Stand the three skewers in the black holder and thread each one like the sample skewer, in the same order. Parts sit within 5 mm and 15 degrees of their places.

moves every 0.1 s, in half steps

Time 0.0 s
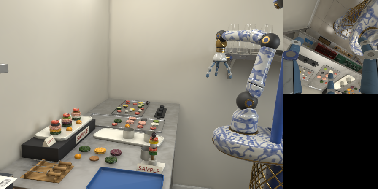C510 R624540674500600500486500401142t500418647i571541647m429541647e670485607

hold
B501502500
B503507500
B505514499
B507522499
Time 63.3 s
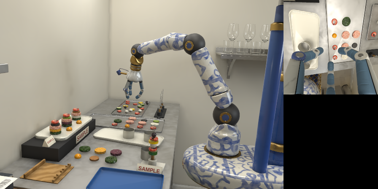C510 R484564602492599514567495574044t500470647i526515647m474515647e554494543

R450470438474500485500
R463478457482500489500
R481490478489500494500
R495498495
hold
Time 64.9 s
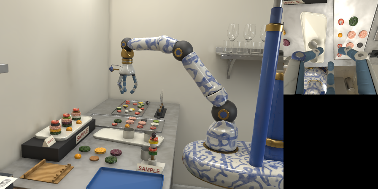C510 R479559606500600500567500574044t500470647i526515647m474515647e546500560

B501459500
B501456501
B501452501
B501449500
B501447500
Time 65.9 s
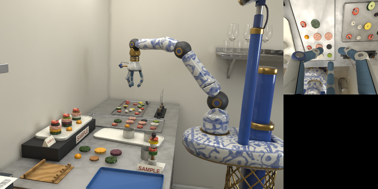C510 R487559663500600500567500574044t500470647i526515647m474515647e555500618

B501439501
B502440500
B502441500
B501443500
B501445500
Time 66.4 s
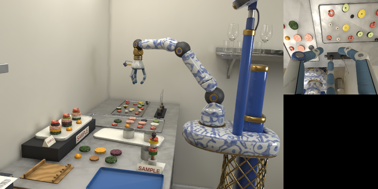C510 R492560696500600500567500574044t500470647i526515647m474515647e560500650

B501447500
B501451501
B501453501
B501457500
B501461500
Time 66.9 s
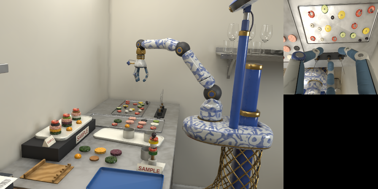C510 R496559723500600500567500574044t500470647i526515647m474515647e564500677

B501466500
B501470500
B501475500
B501480500
B500486500
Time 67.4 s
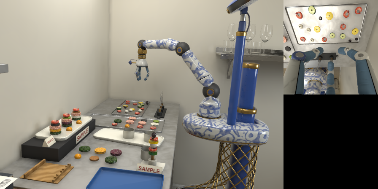C510 R499559738500600500567500574044t500470647i526515647m474515647e566500693

B500491500
hold
hold
hold
hold
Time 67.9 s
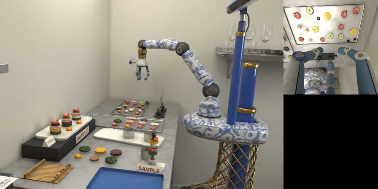C510 R499559740500600500567500574044t500470647i526515647m474515647e567500695

hold
R498536500500498500500
R498574500500496500500
R496596499500494500500
R496604499500494500500
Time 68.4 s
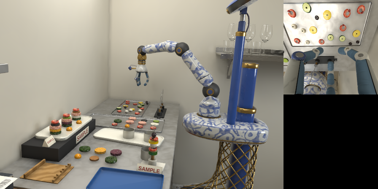C510 R498573740501600499565500576044t500470647i526515647m474515647e565501695

R496608499500494502500
R496606499500494502500
R496590499502494500500
R498568500
R500536498500498502500
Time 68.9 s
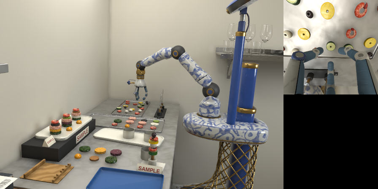C510 R497600740501600500561500579044t500470647i526515647m474515647e560507696

hold
R500498500
hold
R500504502
R502526502
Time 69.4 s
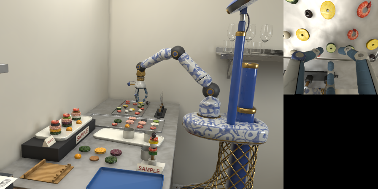C510 R497601740500600499561501580044t500470647i526515647m474515647e559507697

R502550502
R500556500
R502548500
R502528500
hold
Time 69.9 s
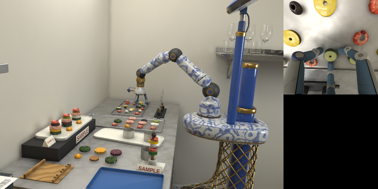C510 R498614740500600499561501579044t500470647i526515647m474515647e556511698

hold
Rt500504500i498498500m503498500
Rt500506500i496497500m505497500
Rt500506500
Rt500506500i495498500m505497500
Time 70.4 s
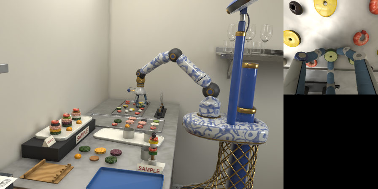C510 R498614740500600499561501580034t500476647i523513647m479512647e556511698

Rt500506500i495498500m505497500
Rt500503500i495498500m502499500
Rt500503498i496497498m505497498
Rt500506497i493495496m508495496
hold
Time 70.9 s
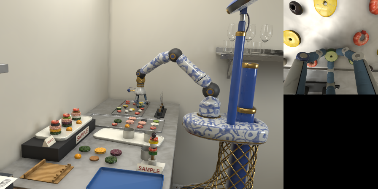C510 R498614740500600499561501579029t500478647i521512646m480511647e556511698

hold
R503464496m507497497
R506432489500498500500
R520422469500492500500
R535428449500488498500
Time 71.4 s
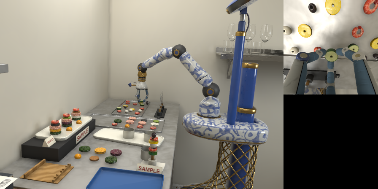C510 R501600735499600500557501582029t500478647i521512646m481511647e561505695

R544434433500484498500
R547442427500484500500
R550446426498484500500
R550446426498482498500
R550444426498482498500
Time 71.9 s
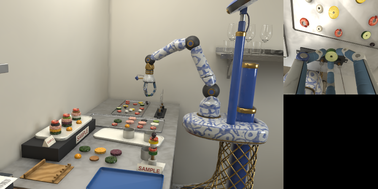C510 R514584715499600500544500590029t500478647i521512646m481511647e580490683

R550444424498482498500
R550446424498482498500
R550446426500482498500
R550446426500482498500
R548446425498484498500
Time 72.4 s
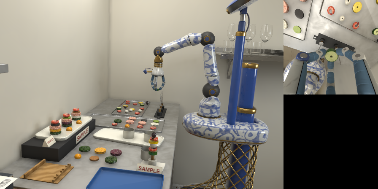C510 R527568694499600500528500596029t500478647i521512646m481511647e602483676

R539454438498486498500
R530466455498488498500
R517482475
hold
hold
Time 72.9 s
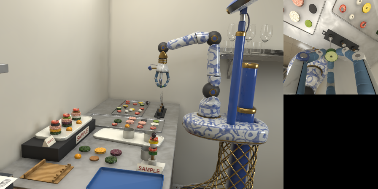C510 R533562686500600500521500598029t500478647i521512646m481511647e612482675

hold
R500524498
R501548496
R501550496
R502542498
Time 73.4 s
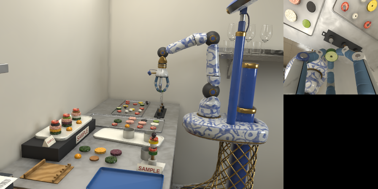C510 R533571685501600500521500598029t500478647i521512646m481511646e610482675

R502542500
R500550500
R500568500
R500580500
R500580500
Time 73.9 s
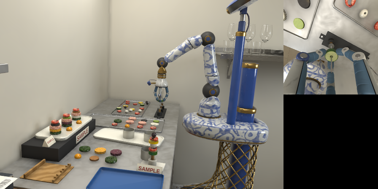C510 R533590685501600500522500598029t500478647i521512646m481511646e602483675

R500568500t500504498i495497498m505497498
R500542500t500501499i498499499m502499499
R500516500t500499500i501500500m499500500
Rt500499500i501501500m499501500
Rt500498500i502501500m498501500
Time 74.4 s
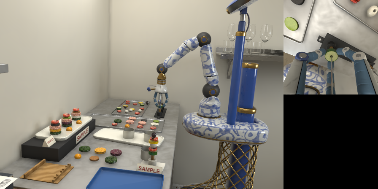C510 R533598685501600500522500598032t500477647i522512647m479512647e596484675

Rt500498500i502501500m498501500
Rt500496500i503502500m497502500
Ri502501500
R500482500i500501500
R500450500t500499500
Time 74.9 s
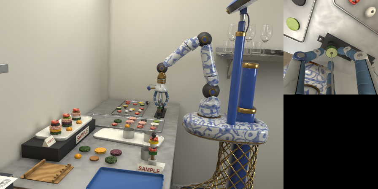C510 R533594685500600500522500598039t500473647i525514647m476514647e597484675

R502424500
R500410500
R492404501t500498500i502501500m498501500
R481408503
R459436505500498500500
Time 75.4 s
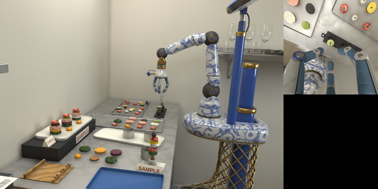C510 R530570686500600500521500598043t500471647i526515647m475515647e608482675

R428484507500496500500
R413526507500494498500
R421558508500494500500
R432572508500496502500
R436576507500496502500
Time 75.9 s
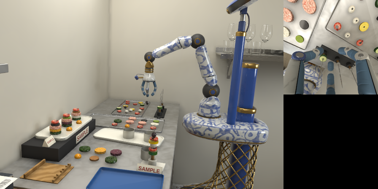C510 R510581688501600499517500599044t500470647i526515647m474515647e586487676

R434578507500496502500
R434580507500496502500
R442572506500494502500
R455558504
R471538503502498502500
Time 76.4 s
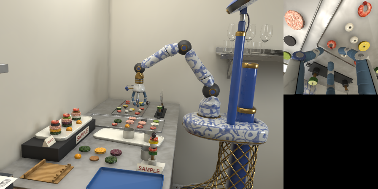C510 R495600689501600499513501599044t500470647i526515647m474515647e566497677

R486516501
hold
R502500500
hold
R502516500
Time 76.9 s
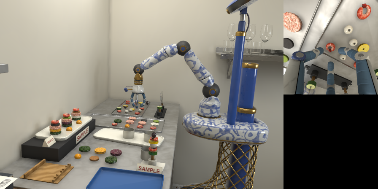C510 R494601690500600500513500599044t500470647i526515647m474515647e565499677

R502542500
R500556500
R500554500
R502538500
hold
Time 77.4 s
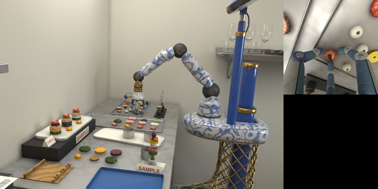C510 R494614690500600500513500599044t500470647i526515647m474515647e560503678

R500502500
Rt500503500i498498500m503498500
Rt500505500i496497500m505497500
Rt500505500
Rt500505500i496498500m505497500
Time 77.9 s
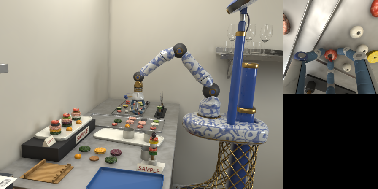C510 R494613690500600500513500599034t500475647i523513647m478512647e560503678

Rt500505500i496498500m505497500
Rt500505500i496498500m505497500
Rt500502499i498499499m503498499
Rt500505497i494496497m507496496
Rt500506497i493496496m508495495
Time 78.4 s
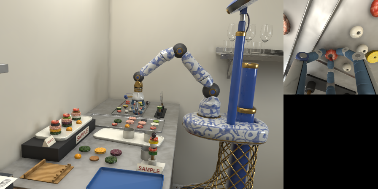C510 R494613690500600500513500599030t500478646i521512646m480511647e560503678

Ri493496497m508496496
Rt500505498m507496497
hold
hold
R500468500
R502434500
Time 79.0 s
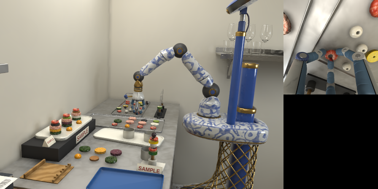C510 R494611690500600500513500599029t500478646i521511646m481511646e561502678

R508416499
R516410499
R533410496
R550416495
R564428495
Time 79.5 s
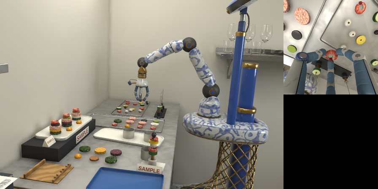C510 R501587689499600500513500599029t500478646i521511646m481511646e576492676

R574438495
R578442494
R578442494
R581444492
R578446494
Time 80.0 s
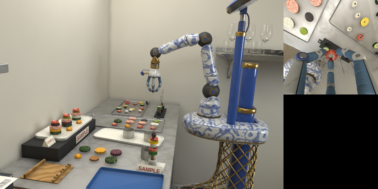C510 R522570687499600500513500599029t500478646i521511646m481511646e600483675

R564454495
R545466496
R525482496
hold
hold
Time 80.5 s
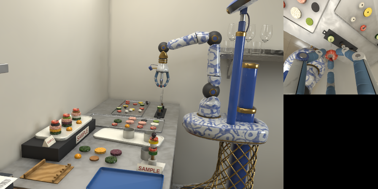C510 R533562686500600500513500599029t500478646i521511646m481511646e613482675

hold
R500530500
R500558500
R500558500
R500550500
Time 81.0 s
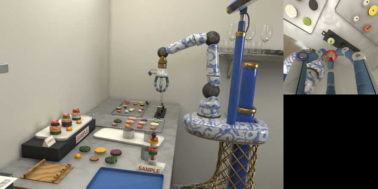C510 R533570686500600500513500599029t500478646i521511646m481511646e609482675

R502564498
R500584498i493498498m506495498
R500592500
R500584500t500504498i495498498m505496498
R502552500t500501500i499499500m502499499
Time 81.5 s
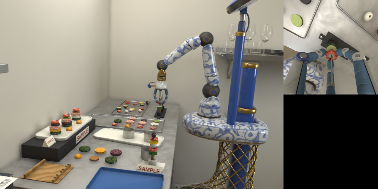C510 R533594686501600500513500599029t500478646i520512646m480511647e599483675

R502520500t500499500i501500500m500501499
R500504500t500499500i502500500
Rt500498500i502501500m499501500
Rt500497500i502501500m498501500
Ri502501500m498502500
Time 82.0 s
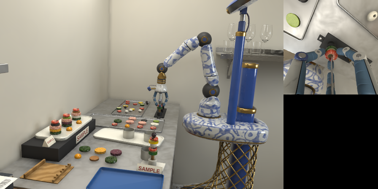C510 R533596686500600500513500599034t500475647i523513646m479512646e597484675

R500494500t500498500m498502500
R500466500t500498500m498501500
R500434500
R502412500
R498406502t500503500i498499500m502499500
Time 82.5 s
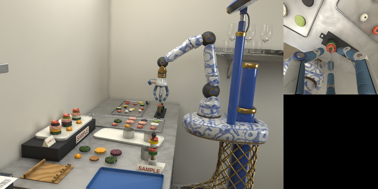C510 R533584686500600500513500599039t500472647i524513646m476514646e605482675

R481412503498502500500t500503499i496498499m504498499
R462434506t500502500i498499500m501499500
R437482511500506498500t500502499i497499499m503498499
R418528514500508498500t500505499i494497498m506497498
R412550515500508500500t500500501i500500501m500500501
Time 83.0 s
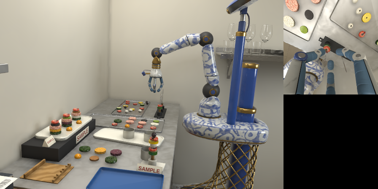C510 R520573688501600499517500599030t500477646i520511645m480511645e596484675

R412554517500508502500i502501501m498501501
R414554517500508502500t500497501
R412554517502508502500
R412554517502506502500
R412552515500506502500
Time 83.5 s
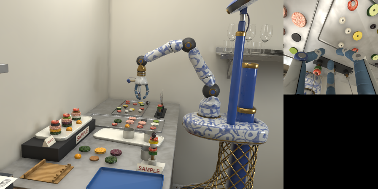C510 R496588692501600500523500597034t500475647i521512646m479512646e570495677

R412552515500508502500
R416552516500508502500
R428546514500506502500
R445534511502504502500
R471518505
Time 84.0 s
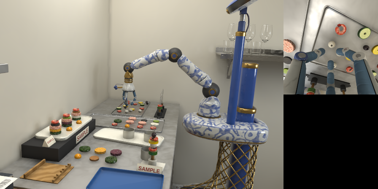C510 R476600696501600499529500596034t500475647i521512646m478512646e551511680

R492506501500502502500
hold
hold
R500528500
R500556500
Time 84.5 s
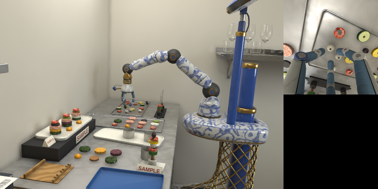C510 R475603696500600499530501595034t500475647i521512646m478512646e550513680

R500560500e486518508
R500548500
R500524500
R500508500
hold
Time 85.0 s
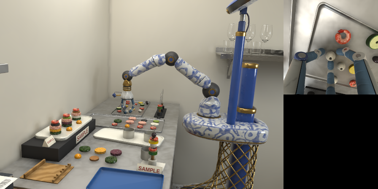C510 R475614696500600499530501595034t500475647i521512646m478512646e547517681

Rt500503500i498499500m502499500
Rt500505500i496498500m504498500
Rt500505500
Rt500505500i496497500m504498500
Rt500505500i496497500m504498500
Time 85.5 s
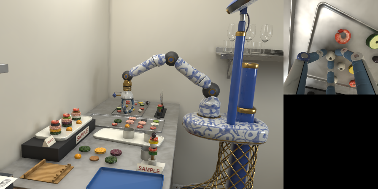C510 R475614696500600499530501595025t500480647i518510647m482510647e548516681

Rt500505500i496497500m504498500
Rt500502499i498499499m501499499
Rt500504498i494497497m505496497
Rt500505497i493496496m507495496
Rm507496497
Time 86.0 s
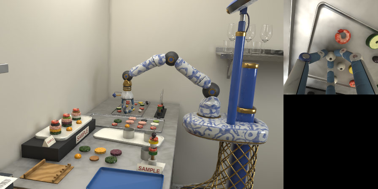C510 R475614696500600499530501595021t500482647i516509646m483509646e548516681

hold
hold
R502466498
R509434497
R531424495500498500500
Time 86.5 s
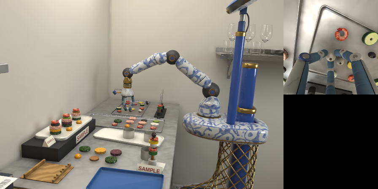C510 R476606696500600499530501595020t500483646i515509646m484509646e550513681

R554428491500496500500
R571434488
R580440486500496498500
R582444486500496498500
R583444488500496498500
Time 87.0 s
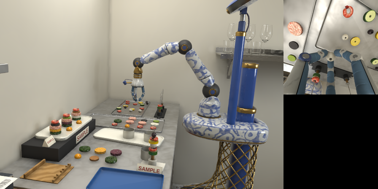C510 R494589692499600500527501596020t500483646i515509646m484509646e569495678

R584444486
R584444486498498498500
R582444486498496498500
R582444486500496498500
R582444486500496498500
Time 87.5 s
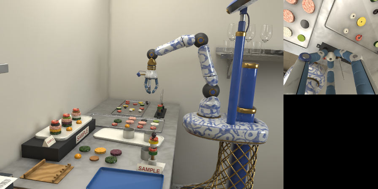C510 R515574689499600499524501597020t500483646i515509646m484509646e594484676

R581446488
R567456490500498498500
R550466491500498498500
R527482495
R508494499
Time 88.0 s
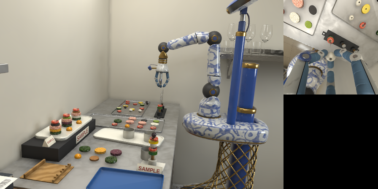C510 R533562686499600500522500598020t500483646i515509646m484509646e613482675

hold
hold
R498528500
R498554500
R498554500
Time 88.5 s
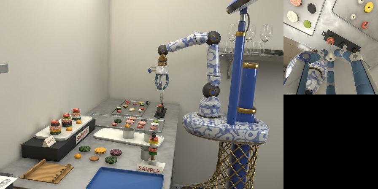C510 R533567686500600500522500598020t500483646i515509646m484509646e610482675

R500546500
R500556500m507497497
R500570500
R500578498
R500576498t500504498i496497498m505498497
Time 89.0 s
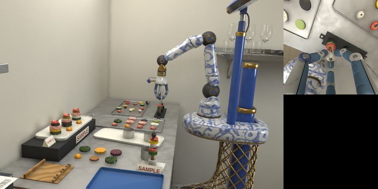C510 R533586686500600500522500598020t500483646i516509646m484509646e603483675

R500548500t500501499i499499499m502499499
R502520502t500499500i500501500m499500500
R502504500t500499500i501501500m499500500
Rt500498500i501501500m498501500
Rt500497500i502501500m498501500
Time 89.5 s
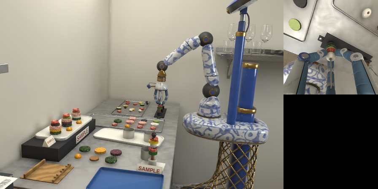C510 R533593686500600500522500598023t500481646i517510646m482510646e599483675

Ri502501500m498501500
Rt500497500
R500484500
R500450500
R498422502500498500500i501500500
